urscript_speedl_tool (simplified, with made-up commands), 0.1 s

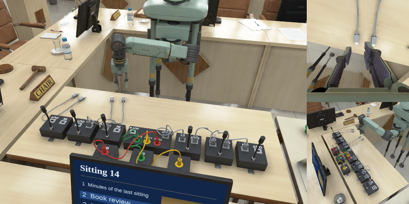R -158 719 1118, 0 100 10, -100 1 -9, 32. Base. Camera 827, 1 60 80, 100 -1 0

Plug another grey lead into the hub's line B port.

speedl(in_tool([0.020, -0.006, 0.058, -0.04, -0.19, 0.10]), a=5)
rq_move(187)
set_base([0.000, 0.000, 0.00])
